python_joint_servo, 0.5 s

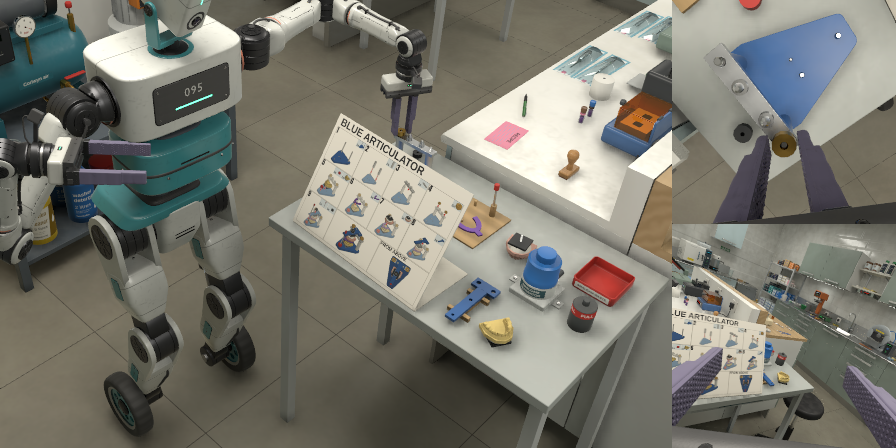R joints 5 40 54 136 -63 81 -27, 341 -254 1248, 59 80 -7, 79 -57 23, 128. L joints 87 106 -88 105 90 -90 154, 280 574 952, 0 1 -100, -41 -91 0, 29. Torso joints 385. Base. Camera 1530 -913 2218, -54 54 -64, 68 73 5
right.servo_j([0.084, 0.702, 0.946, 2.374, -1.094, 1.413, -0.479])
right.gripper.move(0.128)
left.servo_j([1.520, 1.855, -1.530, 1.828, 1.577, -1.564, 2.690])
left.gripper.move(0.029)
torso.move(0.385)
base.move(0.000, 0.000, 0.000)

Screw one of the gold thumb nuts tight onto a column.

right.servo_j([0.085, 0.704, 0.946, 2.374, -1.094, 1.413, -0.478])
left.servo_j([1.529, 1.856, -1.535, 1.830, 1.575, -1.568, 2.494])
left.gripper.move(0.000)
